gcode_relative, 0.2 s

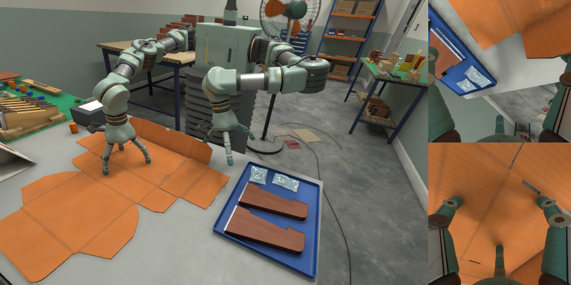R 654 -75 16, 0 0 -100, -100 4 0, 139, tips 0 -78 147, 67 39 147, -67 39 147. L 476 242 67, 3 32 -95, -7 -95 -32, 142, tips 0 104 132, 91 -52 132, -91 -52 132. Base. Camera 1034 425 476, -77 -34 -55, -45 89 8

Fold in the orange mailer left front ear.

T1 G91 G1 X-0.2 Y0.3 Z0.1 A0.0 B0.0 C0.0 S136.1
T2 G91 G1 X-5.6 Y8.7 Z-5.4 A0.3 B-0.1 C-0.3 S142.1
